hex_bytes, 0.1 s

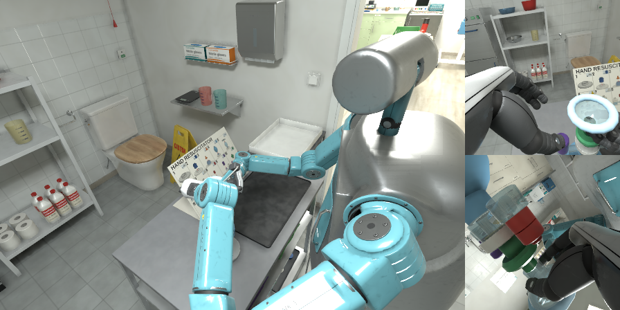R -96 610 654, -79 -18 -58, 59 1 -81, 12, tips 16 29 124, 16 66 125, 6 45 63. L -122 528 562, 13 82 55, 93 9 -36, 54, tips 15 -12 124, 21 -81 125, 4 -81 125. Base. Camera 936, -4 57 82, 100 7 0

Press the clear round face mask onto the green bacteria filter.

8328037FA800800800FFF8008008008008008008008008008877EA863800800800712800800800800800800800800800800800800
